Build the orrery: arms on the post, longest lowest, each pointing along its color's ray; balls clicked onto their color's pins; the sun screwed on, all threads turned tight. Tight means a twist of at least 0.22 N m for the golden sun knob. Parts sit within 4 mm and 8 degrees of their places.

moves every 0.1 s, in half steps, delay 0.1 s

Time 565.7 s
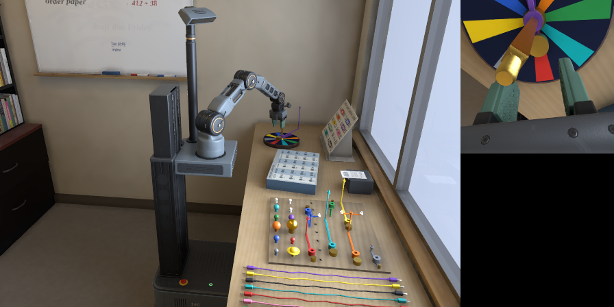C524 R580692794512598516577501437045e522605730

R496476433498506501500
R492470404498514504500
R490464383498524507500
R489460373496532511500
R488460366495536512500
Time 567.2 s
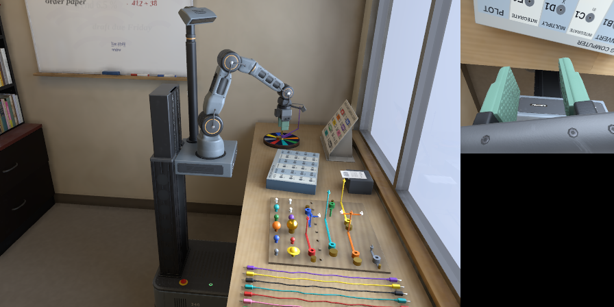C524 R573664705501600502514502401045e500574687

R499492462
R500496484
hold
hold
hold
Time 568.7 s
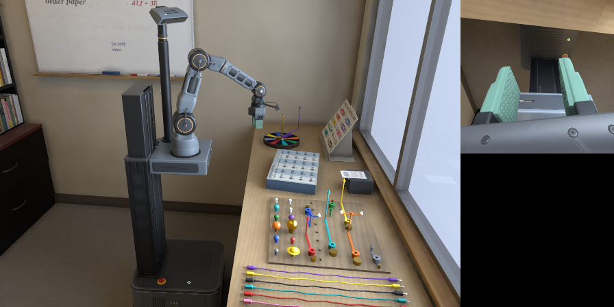C524 R535662706500600500518500402045e460573690

B439499517
B444499515
B452499512
B462499510
B473500506
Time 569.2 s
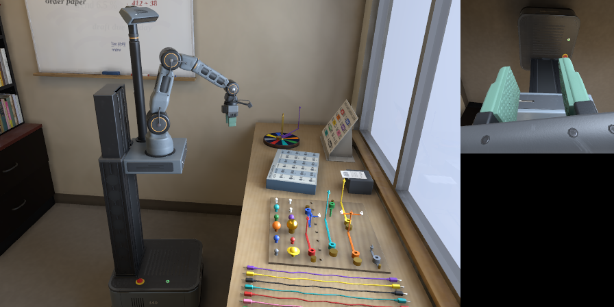C524 R501662713500600500524500403045e429573693

B485500502
B495500499
B501500494
B502500486
B502500477
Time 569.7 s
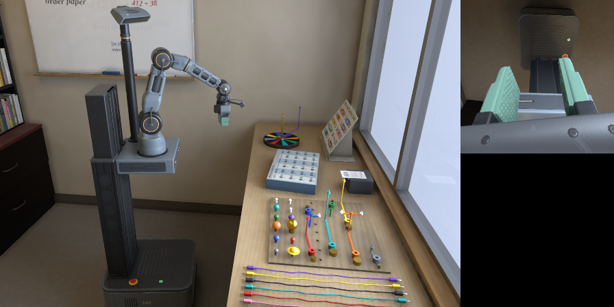C524 R494662713500600500524500403045e421573693

R499500498500502500500 B502500469
B503500461
R502500499 B504500453
B504500447
B504500441
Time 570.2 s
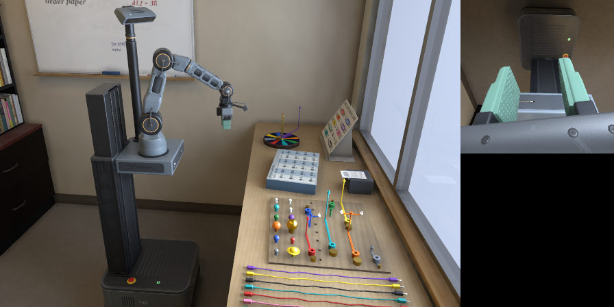C524 R498662700500600500511500401045e423573689

R499500498 B504499436
B505499430
B506499426
B506499423
B506499420
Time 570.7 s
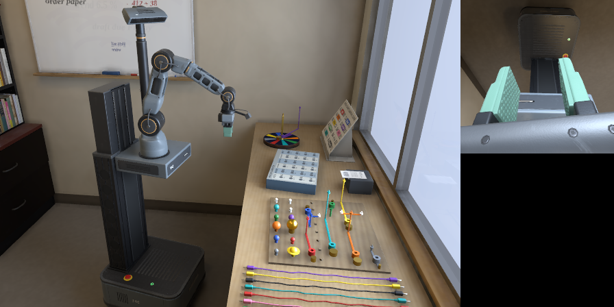C524 R500662672500600500487500401045e425573679

B506499418
B506499416
B506499416
B506499416
B505499417
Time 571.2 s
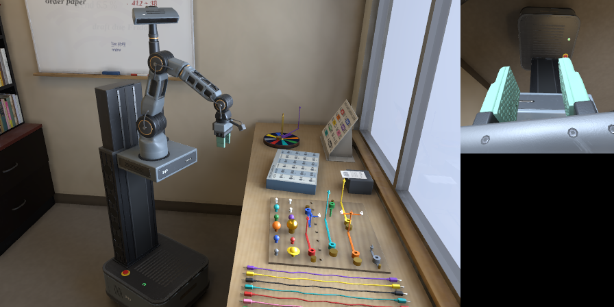C524 R494662638500600500457500410045e424573668

B505499419
B505499421
B506499425
B505499429
B504499435
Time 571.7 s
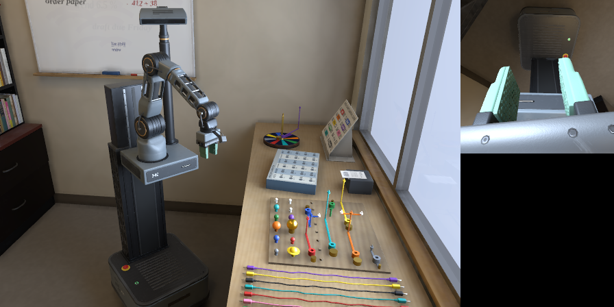C524 R477662608500600500432500426045e420573657

B504499441
B504499444
B503499451
B503499460
B502499467
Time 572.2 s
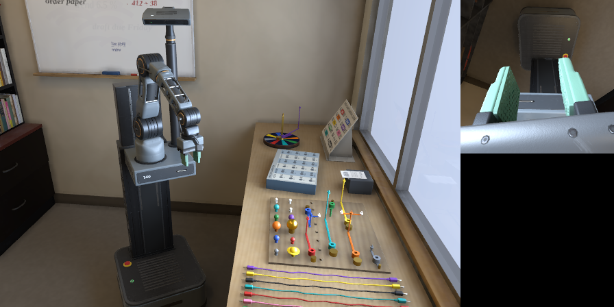C524 R461662590500600500418500443045e415573651

R502500499 B502499475
R501500502 B501499483
B500499491
R501500502 B501499499
B504499507
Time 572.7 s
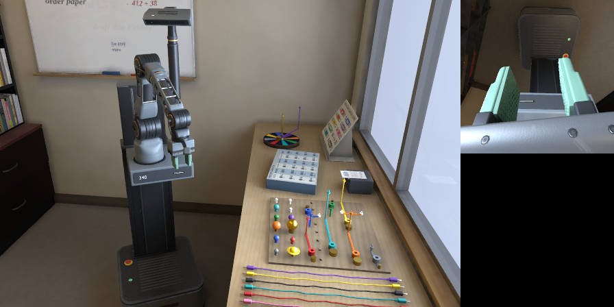C524 R453662585500600500414500450045e413573649

B508499517
B512500529
B517500540
R503500500 B521500548
R502500499500498500500 B525501556
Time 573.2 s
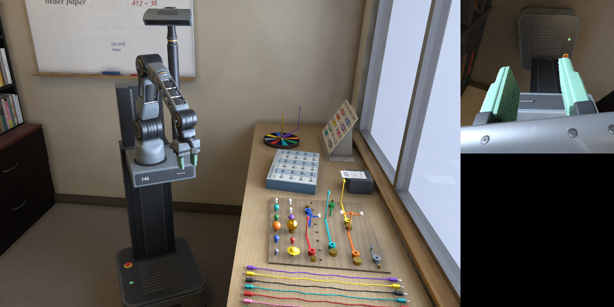C524 R461662584500600500417500445045e416573645

R502500499 B528501566
R501500502 B531502573
B534503579
B537503585
B539504586
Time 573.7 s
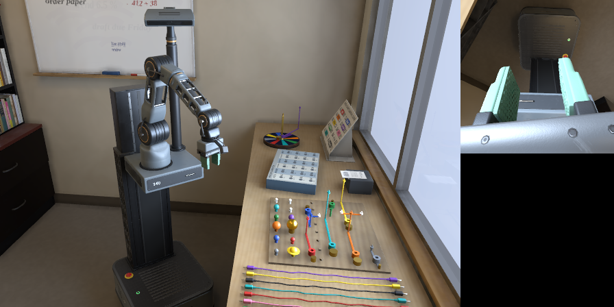C524 R486662586500600500431500427045e429573636

B541504588
B542504590
B542505589
B542505589
B542505586
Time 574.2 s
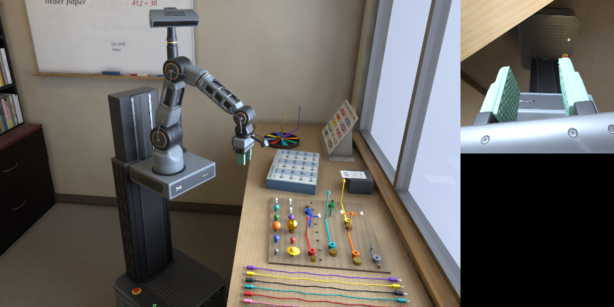C524 R520662598500600500456500410045e450573628

B540505580
B539504578
B537504573
B534504567
R500500500 B531503561
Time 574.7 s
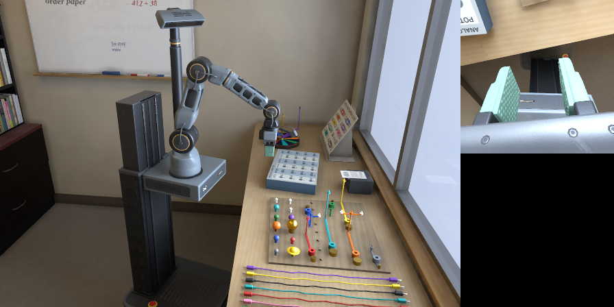C524 R548662619500600500486500401045e473573627

B528503553
B526503548
B522502541
B517502531
B512502523
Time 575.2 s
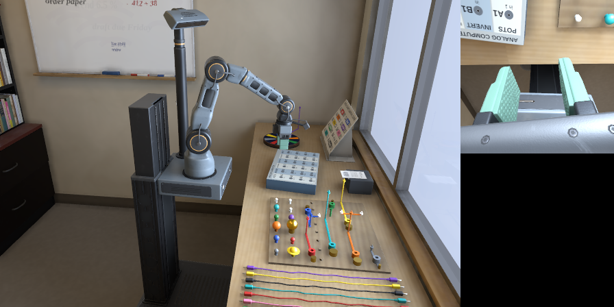C524 R563662638500600500506500400045e488573631

R499498498 B508502518
R500500497 B504502509
hold
hold
hold
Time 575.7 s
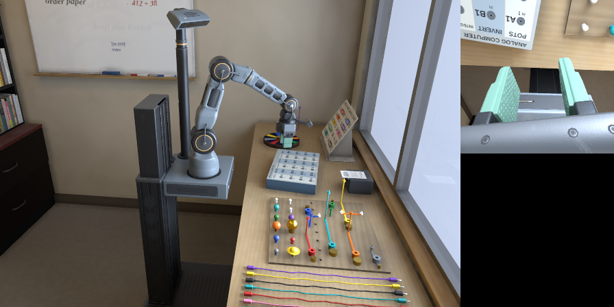C524 R567662642500600500511500401045e492573632

hold
hold
hold
hold
hold
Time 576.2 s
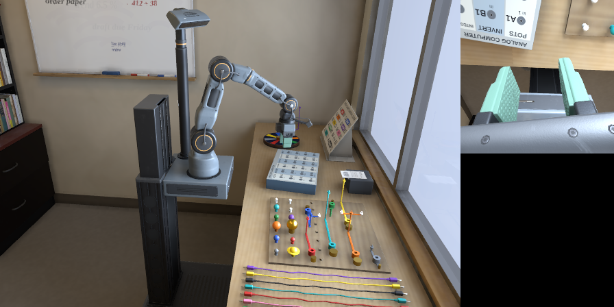C524 R567662643500600500511500401045e492573632

R501502486500500500491 B500500500
R503506466500502500500
R506516440500510500500
R508524417500520500500
R509532396500540500500
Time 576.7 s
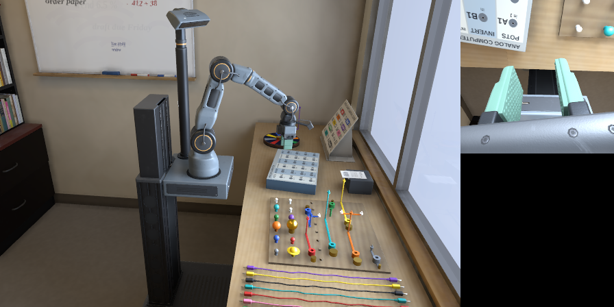C524 R567664636500600500508500400036e493573630

R511536383500558500500
R516538379498568501500
R520540378497572500500
R526540379497574500500
R533540381499576498500
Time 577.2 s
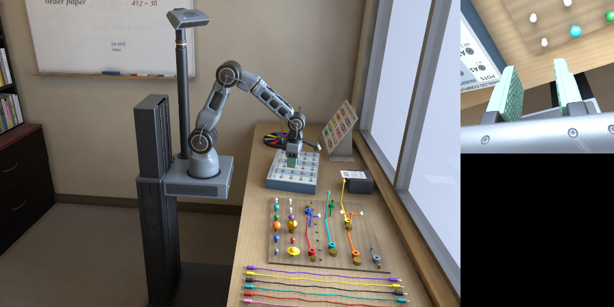C524 R571674605500600501458500409036e502577622

R544542382499576498500
R551542384500576500500
R556540390500576500500
R561540393497576500500
R567544396497572500500
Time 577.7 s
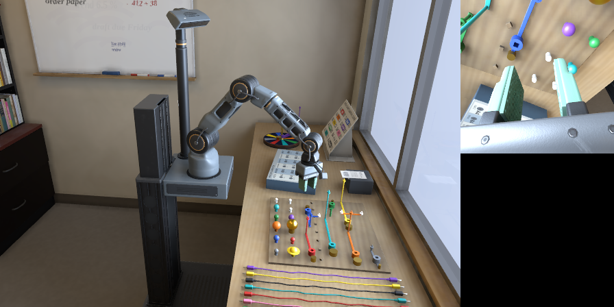C524 R582684575500600501410500457036e518589606

R568550401499568498500
R560562413499552498500
R550572426499536498500
R534578450499518498500
R521576475
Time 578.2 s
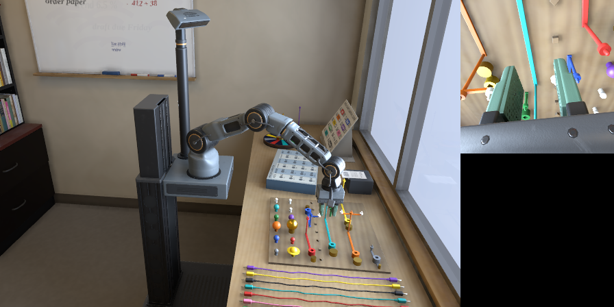C524 R598700550500600501400500508036e532615591

R509560492499502498500
R504542499
R503522500
R500508500
hold
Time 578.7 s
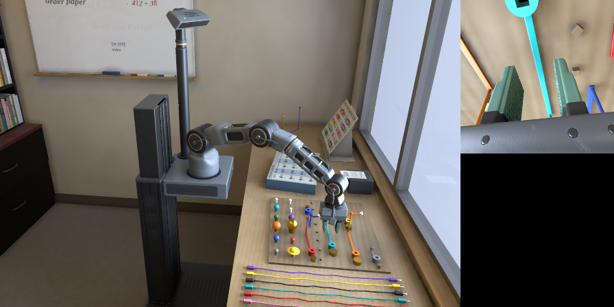C524 R601714547500600500401500512036e536627588

hold
R500516500500500500484
R501532502
R500540500
R500532500
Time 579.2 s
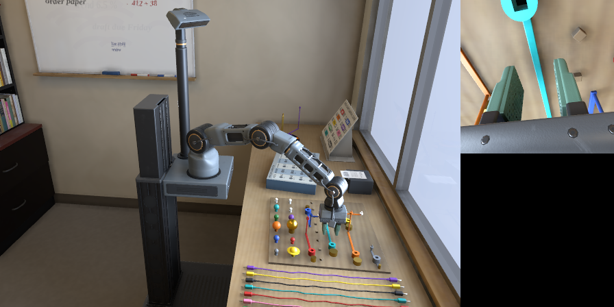C524 R600717547500600500401500512036e536629588

R498518501
hold
R500500500
R500500500500500500478
hold
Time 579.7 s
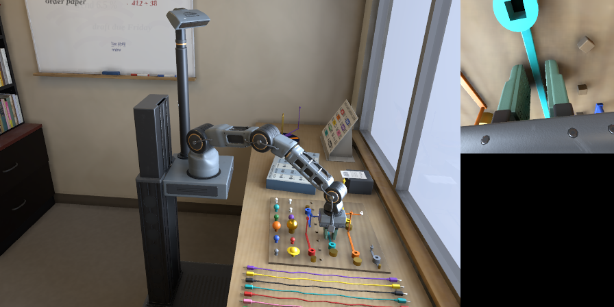C524 R601721547500600500401500512020e537632587

hold
R500500500
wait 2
R500484500
R500466500
R500444500
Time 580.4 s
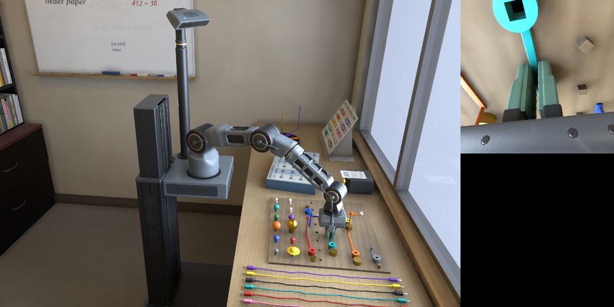C524 R600721547500600500401500512007e537632587

R498436501
R500444506
R497458515
R494460539498496501500
R492452565498494501500
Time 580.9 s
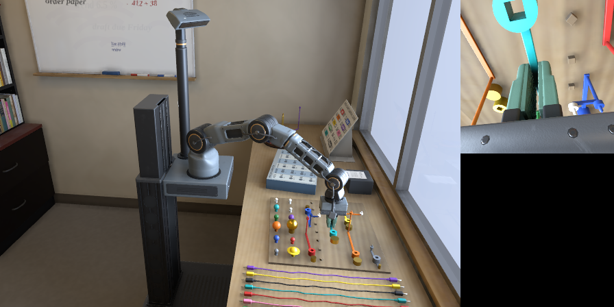C524 R600707549500600500401500512007e534622589

R488444591500486500500
R484440605500478500500
R482438612500472500500
R483438616501470502500
R485438618501468502500
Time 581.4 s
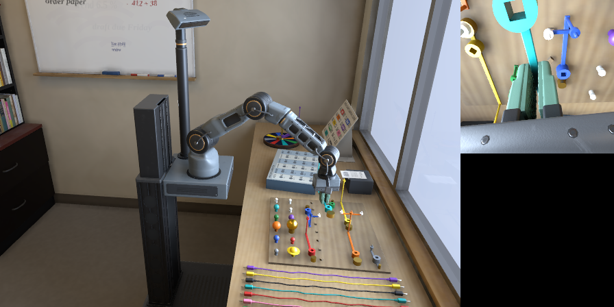C524 R597693572501600500400501496007e529601603

R485438618500466500500
R485440618500466500500
R483442616498468501500
R483442616500468500500
R483440619501468502500
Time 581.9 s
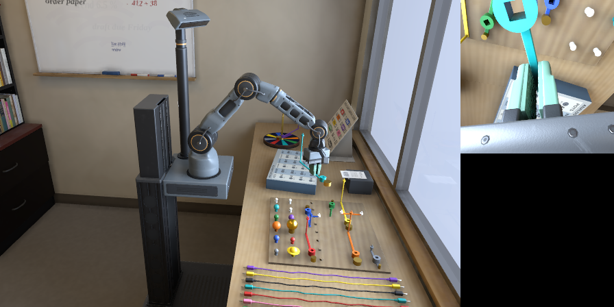C524 R592677603500600499406500467007e519586619

R484440621501468502500
R486444614500472500500
R487448605500478500500
R488454594500486500500
R493468569500492500500
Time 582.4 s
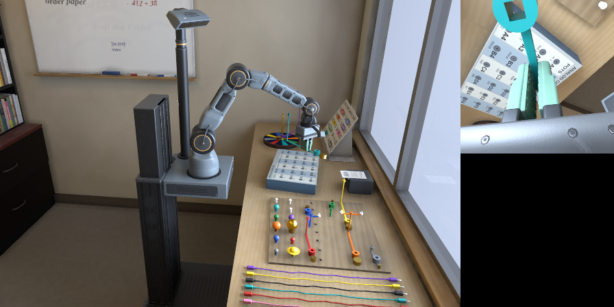C524 R588662634500600500417500444007e509579630

R496480545
R498490523
hold
hold
hold
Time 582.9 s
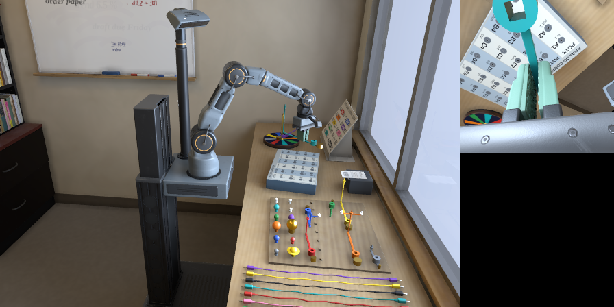C524 R586657645500600500419500441007e507579634

B497500499
B489500497
B478500494
B466500491
B456500488
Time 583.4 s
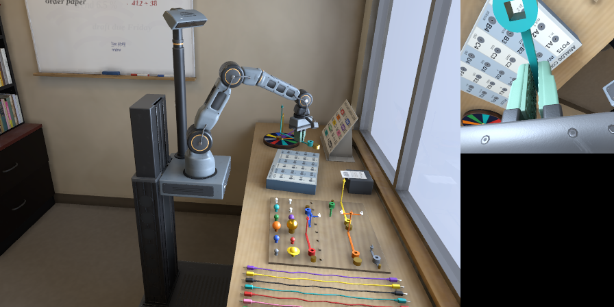C524 R581657643500600500418500442007e502579634

B447501485
B441501483
B437501483
B434501482
B434501480
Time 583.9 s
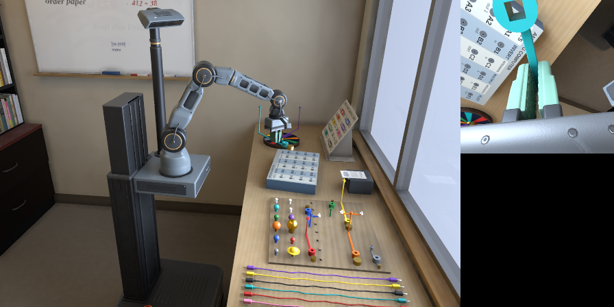C524 R551657640500600500415500447007e474579635

B437501481
B440501483
B447501485
B455500487
B466500490
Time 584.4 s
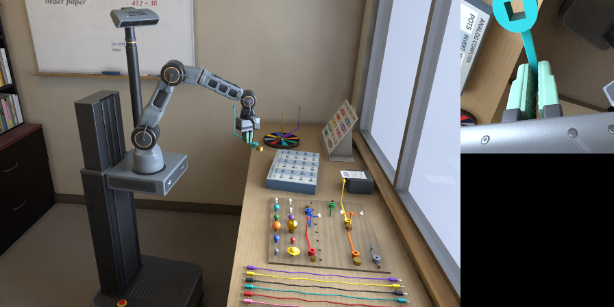C524 R520657639500600500412500453007e442579639

B477500492
B489500495
B497500501
R503500500 B501500509
B502500518
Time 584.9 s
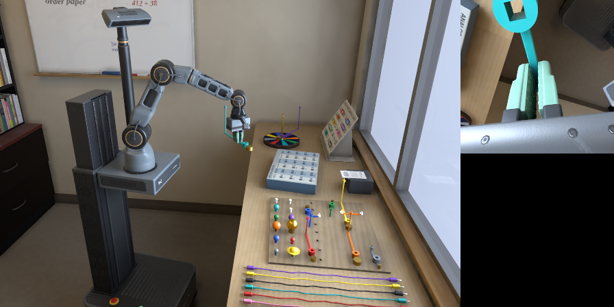C524 R512657639500600500411500454007e431579640

B503500527
B503500535
R501500502 B504500543
B504500550
B505500557
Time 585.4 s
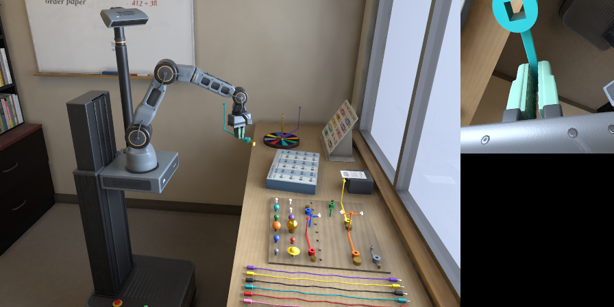C524 R513657655500600500418500443007e433579645

B506500564
R498498501 B506500569
B506500573
B506501577
B507501581
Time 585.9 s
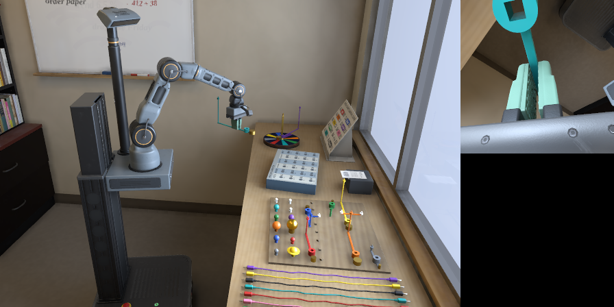C524 R510657687500600500434500425007e434579657

B507501584
B507501584
B507501584
B508501583
B507501582
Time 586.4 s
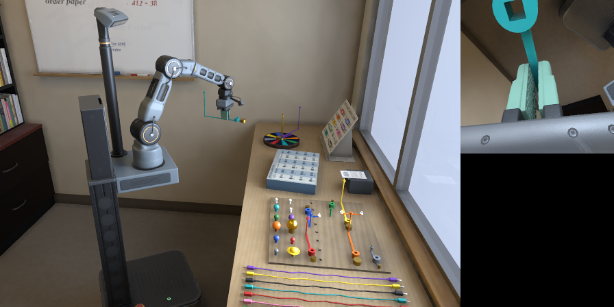C524 R494657723500600500460500408007e432579672

B507501580
B506501578
B506501573
B506501568
B506501562
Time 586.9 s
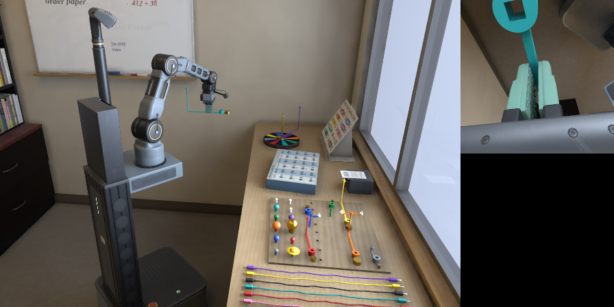C524 R471657752500600500488500401007e426579685

B505500555
B504500549
B503500542
B502500534
R502500499 B502500526
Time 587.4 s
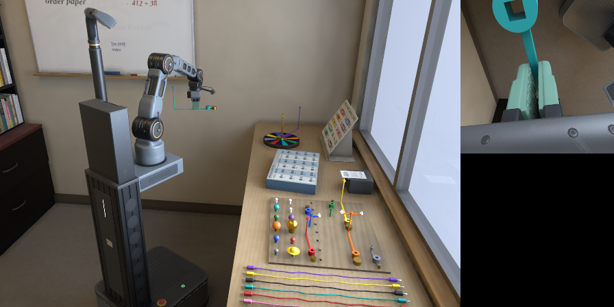C524 R452657766500600500507500400007e419579692

B502500518
R504500499 B501500509
B501500500
B504500491
R500498500 B509500480
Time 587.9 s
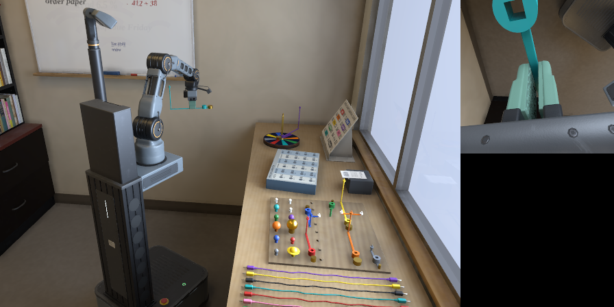C524 R448657769500600500511500401007e418579694

B514500469
B519500459
R503500500 B523499452
B527499444
B530498436
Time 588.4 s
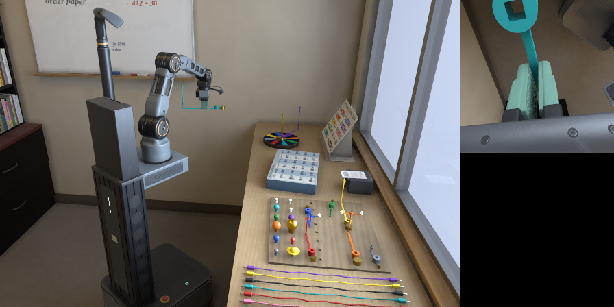C524 R469657768500600500498500400007e428579698

B533498430
R502498499 B536497424
B537497422
R502498499500502500500 B539497418
R500498497 B540497417
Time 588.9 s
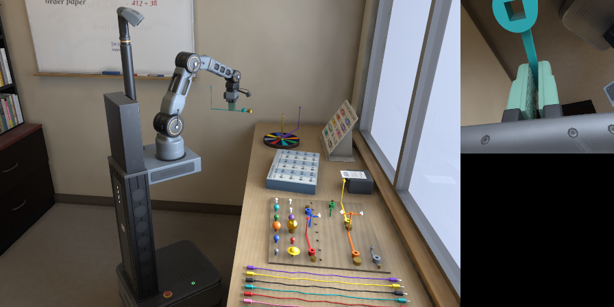C524 R511657758500600500472500404007e451579701

B541496416
B541496416
B540496419
B538497423
B536497427
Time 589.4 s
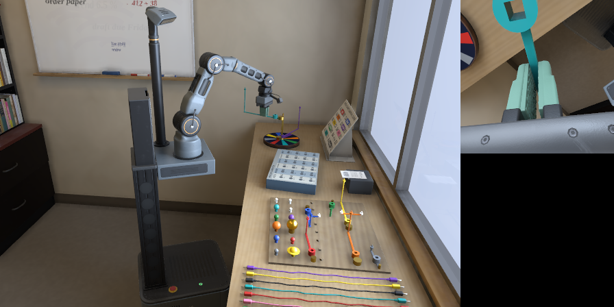C524 R554657733500600500443500418007e479579697

B535497432
B532497436
B529498444
B525498452
R498498501 B521498459
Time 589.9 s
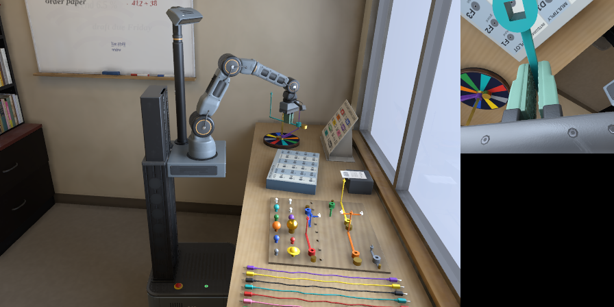C524 R581657705500600500425500434007e501579687

B516498466
R498498501 B512499476
R497498503499498498500 B508499485
hold
hold
